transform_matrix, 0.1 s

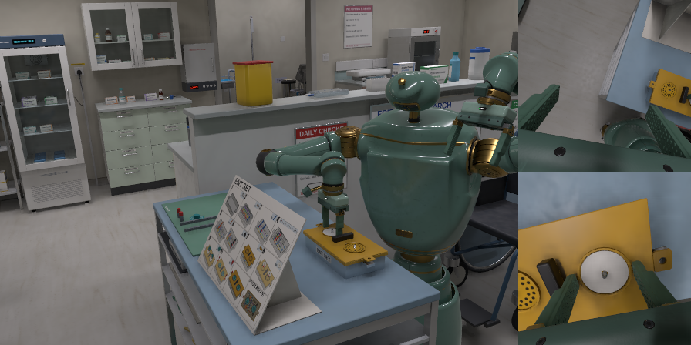R 394 -148 75, 1 0 -100, -49 -87 0, 69. L 477 262 389, 41 -17 -90, -38 -93 1, 110. Base. Camera 1574 504 679, -75 -60 -29, -61 79 -5
right matrix: 0.873 -0.487 0.009 0.394 -0.487 -0.873 -0.005 -0.148 0.010 0.000 -1.000 0.075; gripper: 0.069
left matrix: 0.830 -0.379 0.410 0.477 -0.336 -0.925 -0.175 0.262 0.446 0.007 -0.895 0.389; gripper: 0.110
base: 0.000 0.000 0.000

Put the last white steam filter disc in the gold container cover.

right matrix: 0.873 -0.487 0.009 0.395 -0.487 -0.873 -0.004 -0.150 0.010 0.000 -1.000 0.094
left matrix: 0.829 -0.379 0.411 0.477 -0.336 -0.925 -0.174 0.262 0.446 0.007 -0.895 0.389
